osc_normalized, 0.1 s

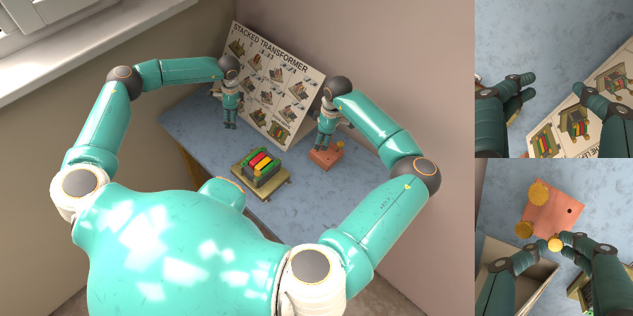R 530 -185 95, -1 0 -100, -100 -7 1, 15, tips 0 -17 146, 12 14 147, -12 17 147. L 541 135 76, -1 0 -100, 98 18 -1, 49, tips 0 34 146, 12 -32 147, -12 -32 147. Base. Camera -96 -183 916, 48 24 -84, 37 -93 -6

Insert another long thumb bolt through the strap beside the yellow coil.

[0.000, 0.000, 0.000, 0.000, 0.000, 0.000, 0.99, 0.000, 0.008, 0.005, 0.000, -0.007, -0.001, 0.000, -0.008, 0.004, 0.000, 0.000, 0.000, 0.000, 0.000, 0.000, 0.22, 0.000, 0.000, 0.000, 0.000, 0.000, 0.000, 0.000, 0.000, 0.000, 0.000, 0.000, 0.000]
